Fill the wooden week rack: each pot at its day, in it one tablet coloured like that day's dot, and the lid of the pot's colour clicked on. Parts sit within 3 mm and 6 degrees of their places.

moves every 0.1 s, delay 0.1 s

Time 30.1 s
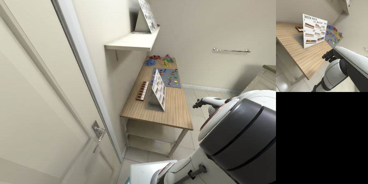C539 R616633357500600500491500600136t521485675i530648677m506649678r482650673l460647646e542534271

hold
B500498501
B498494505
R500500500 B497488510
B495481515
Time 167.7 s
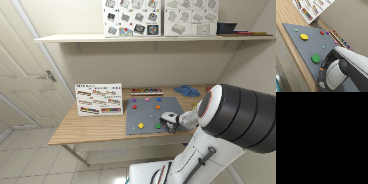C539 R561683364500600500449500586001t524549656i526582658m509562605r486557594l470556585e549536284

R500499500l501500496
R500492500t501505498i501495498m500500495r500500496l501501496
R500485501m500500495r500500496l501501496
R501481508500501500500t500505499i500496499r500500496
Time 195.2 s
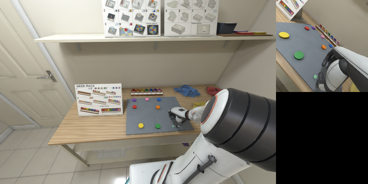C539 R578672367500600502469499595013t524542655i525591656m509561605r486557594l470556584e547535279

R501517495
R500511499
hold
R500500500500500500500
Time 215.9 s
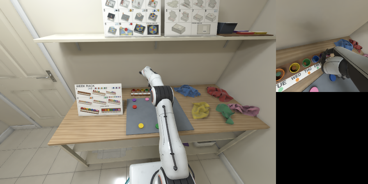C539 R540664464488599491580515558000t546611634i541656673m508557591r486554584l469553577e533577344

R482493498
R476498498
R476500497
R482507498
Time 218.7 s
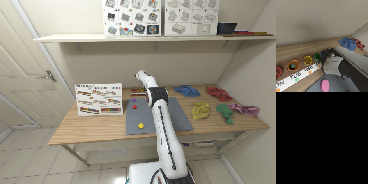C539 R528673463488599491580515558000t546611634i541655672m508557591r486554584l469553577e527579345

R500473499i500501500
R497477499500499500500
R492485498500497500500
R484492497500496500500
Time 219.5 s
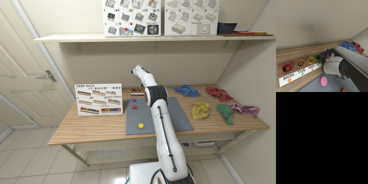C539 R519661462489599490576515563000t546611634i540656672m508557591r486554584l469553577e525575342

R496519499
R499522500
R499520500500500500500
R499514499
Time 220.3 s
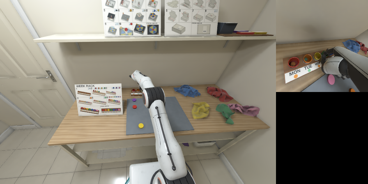C539 R515673461488599490575515565000t546611634i540656672m508557591r486554584l469553577e523579344

Ri501500500
hold
R500499500
R500500501
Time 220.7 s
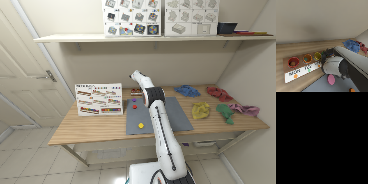C539 R515673461488599490575515565000t546611634i541656672m508557591r486554584l469553577e523579344

R501501500
R502501499
R503501498i500499500
R503500497
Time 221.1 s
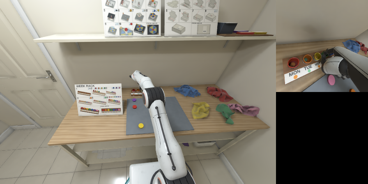C539 R516673462489599490575515565000t546611634i541656672m508557591r486554584l469553577e523579344

hold
hold
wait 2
R501493499
R501485499
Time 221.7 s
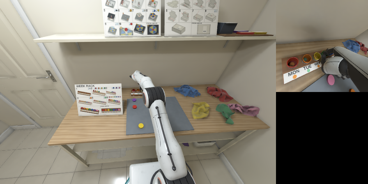C539 R516673462489599490575515565000t546611634i541656672m508557591r486554584l469553577e523578344

R501476499
R500474498
R497478498500499500500
R492484498500497500500
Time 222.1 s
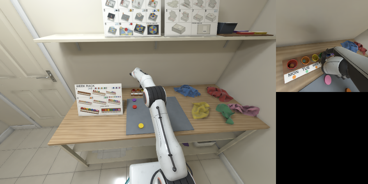C539 R516665461488599490575515565000t546611634i541656672m508557591r486554584l469553577e524576342

R484492497499496500500
R478497497500495500500
R479500497500496500500
R484502497500497501500
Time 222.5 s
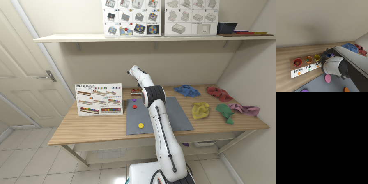C539 R510661461489599489571515569000t546611634i541656672m508557591r486554584l469553577e521575341

R492510498500498501500
R497519499
R499523500
R500519501
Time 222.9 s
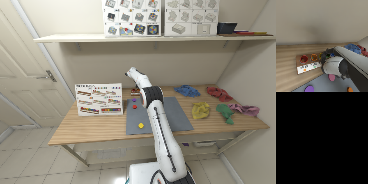C539 R505666460489599488569516571000t546611634i541655672m508557591r486554584l469553577e520576342

R500514501
R500508501
R501502500
hold
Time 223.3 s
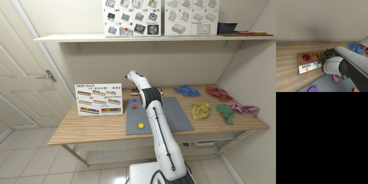C539 R505673461489599489569516571000t546611634i541655672m508557591r486554584l469553577e519579343

hold
hold
hold
hold
R501499499
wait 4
R501500499
R501501499
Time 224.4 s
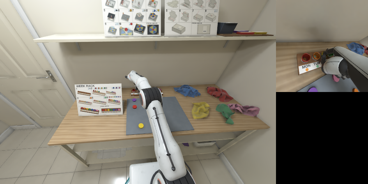C539 R505673461489599489569516571000t546611634i541655672m508557591r486554584l469553577e519579343

R501501498
R501501496i500501500
R501500496
R501500496
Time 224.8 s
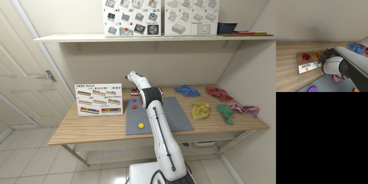C539 R505673460489599489569515571000t546611634i541657672m508557591r486554584l469553577e519578343

Ri499499501
Ri499498501
hold
hold
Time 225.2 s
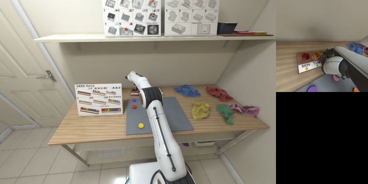C539 R505673460489599489569515571000t546611634i541657672m508557591r486554584l469553577e519578342

R501492499
R500485498
R500476498
R500473498500499500500
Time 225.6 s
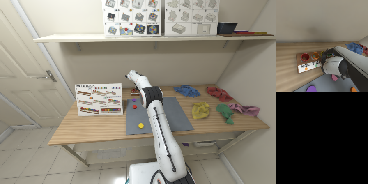C539 R505670459489599489569516571000t546611634i541656673m508557591r486554584l469553577e519577342

R498477499500498500500
R493485499500498500500
R484492498499497500500
R477495497500495500500
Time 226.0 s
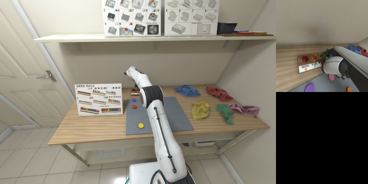C539 R502661459489599489567515573000t546611634i540656673m508557591r486554584l469553577e519574340

R478499497500495500500
R484502498500497500500
R492511499500498500500
R498519499
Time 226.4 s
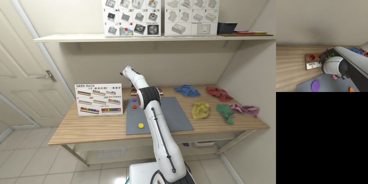C539 R494662459491599488563515577000t546611634i540656673m508557591r486554584l469553577e516576340

R500521500
R500519501
R500514501
R501508501
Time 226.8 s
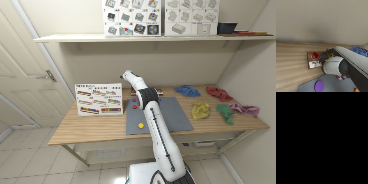C539 R493671459491599487562516577000t546611634i540656673m508557591r486554584l469553577e515579341

R501503500
hold
hold
hold
hold
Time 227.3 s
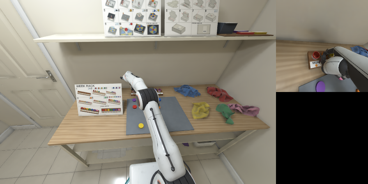C539 R493673459491599488562515577000t546611634i540656673m508557591r486554584l469553577e515580342

R501499500
R501500499
R501501497
R501500496
R501500495
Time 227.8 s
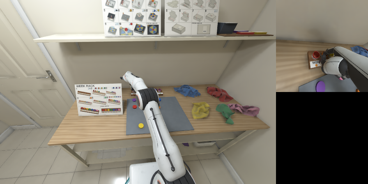C539 R493673459491599488562515577000t546611634i540656673m508557591r486554584l469553577e515579342

R501500496i501500499
R501500497
hold
hold
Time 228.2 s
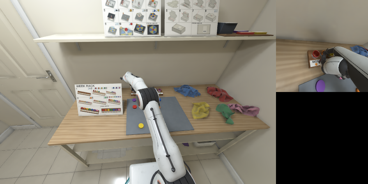C539 R493673458491599488562515577000t546611634i541656672m508557591r486554584l469553577e515578341

Ri499499501
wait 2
R501492499
R501483499
R501475499i500501500
R500474499499498501500
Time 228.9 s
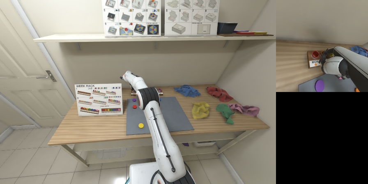C539 R493670458491599488562515577000t546611634i541655673m508557591r486554584l469553577e515577340

R495478499499494501500
R491486498498489501500
R486493496497486501500
R484497497498486502500
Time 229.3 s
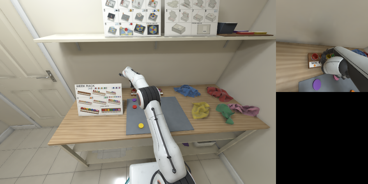C539 R491662458491599486555517582000t546611634i541656672m508557591r486554584l469553577e516575339

R487505497498489502500
R493513498499493501500
R498520499500497501500
R499522499
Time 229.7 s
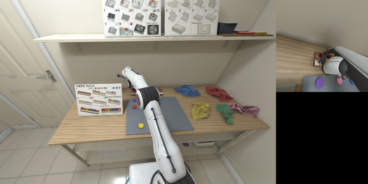C539 R486664457492598481540520589000t546611634i541656672m508557591r486554584l469553577e515576340

R500516499
R500509499
R501503499
R501501499
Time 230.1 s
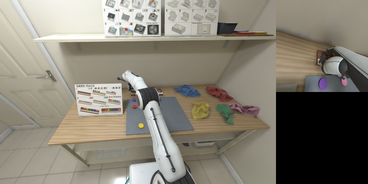C539 R485671456492598481539521590000t546611634i541656672m508557591r486554584l469553577e515577341

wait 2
Ri500499500
R501500499
hold
R502500498
hold
